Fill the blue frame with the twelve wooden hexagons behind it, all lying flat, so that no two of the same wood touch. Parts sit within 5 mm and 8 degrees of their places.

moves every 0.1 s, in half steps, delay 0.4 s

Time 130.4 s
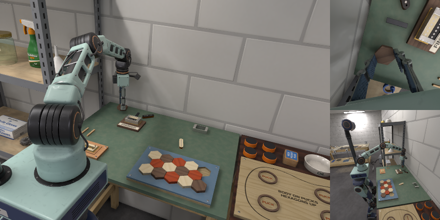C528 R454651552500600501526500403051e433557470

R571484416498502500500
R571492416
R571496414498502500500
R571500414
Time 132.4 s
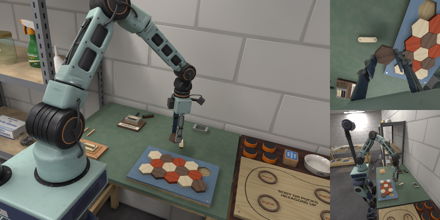C528 R524641466500600500520500402051e462517435

R562516426500502500500
R552518440500502500500
R537518455
R521518475
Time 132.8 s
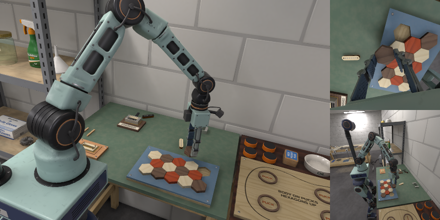C528 R539644447500600500518500402051e473519431

R508514490
R502508498
R500504500500502500500
hold
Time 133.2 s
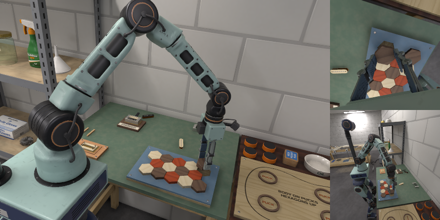C528 R551648433499600500517500401051e483523427

hold
hold
R500502500
R502506500
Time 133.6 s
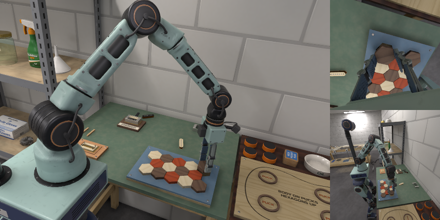C528 R552650432500600500516500401051e484524427

R502508500
R500510500
R500510500
R500512500
R500512500
R498512500
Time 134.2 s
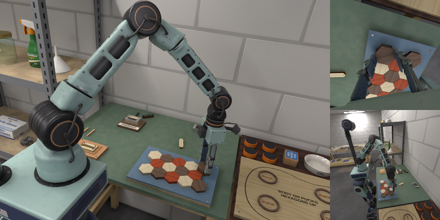C528 R552651432500600500516500401051e485525427

R498510500
R500510500
hold
hold
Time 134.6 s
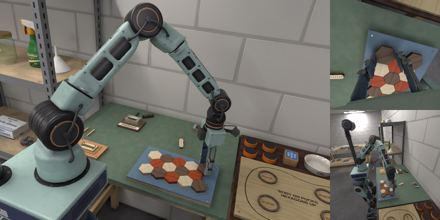C528 R552653432500600500516500401051e486526427

hold
R500500500500500500510
R500500500500500500507
hold
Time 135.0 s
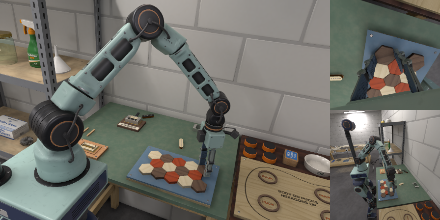C528 R552655432500600500516500401051e487527428

hold
R500494500500500500514
R500476500
R500456500500500500540
R500440500500500500540
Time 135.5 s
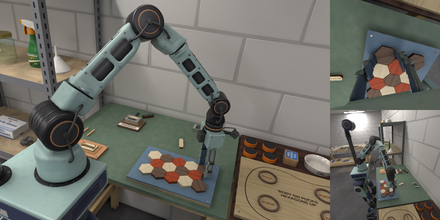C528 R552655432500600500516500401058e487527428

R500434500500500500540
R500432500500500500540
R500430500500500500529
R500428500
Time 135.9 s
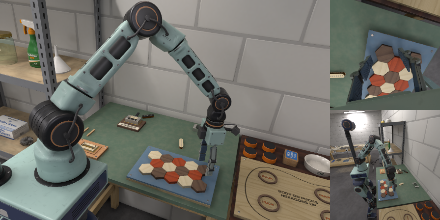C528 R552650432500600500516500401082e485524426

R500434500
R500450500
R502466500
R502484500
